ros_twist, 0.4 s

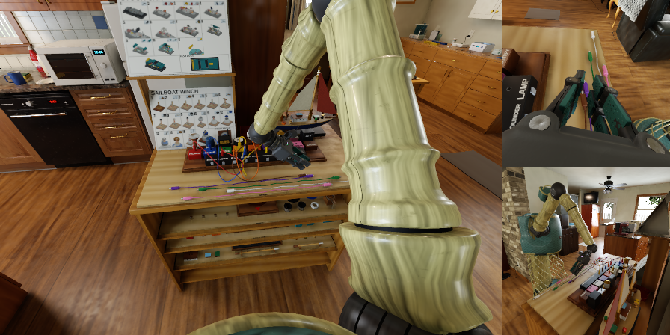R 606 -563 91, -41 -68 -61, -78 60 -14, 17. Base. Head -29 39. Camera 125 -43 620, 67 -38 -64, -49 -87 0

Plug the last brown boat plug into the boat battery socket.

twist: {linear: {x: 0.006, y: 0.019, z: -0.053}, angular: {x: -0.30, y: 0.39, z: 0.46}}
gripper: {position: 0.017}
cmd_vel: {linear: {x: 0.000, y: 0.000}, angular: {z: 0.000}}
head: {pan: 0.00, tilt: 0.00}
